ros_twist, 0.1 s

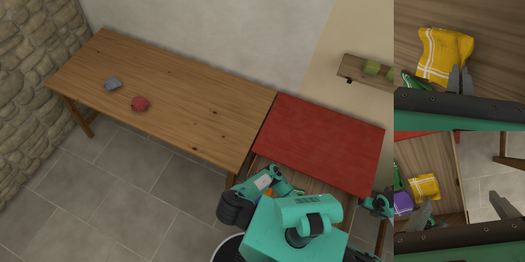R 453 -345 914, -1 0 -100, 1 -100 0, 108. L 355 -173 670, 41 0 -91, -91 -1 -41, 3. Base. Camera -273 174 2385, 44 27 -85, 47 -88 -4

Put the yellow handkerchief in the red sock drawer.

right_twist: {linear: {x: 0.000, y: 0.000, z: 0.000}, angular: {x: 0.00, y: 0.00, z: 0.00}}
right_gripper: {position: 0.108}
left_twist: {linear: {x: -0.016, y: 0.001, z: -0.028}, angular: {x: 0.01, y: 0.27, z: 0.00}}
left_gripper: {position: 0.000}
cmd_vel: {linear: {x: 0.000, y: 0.000}, angular: {z: 0.00}}
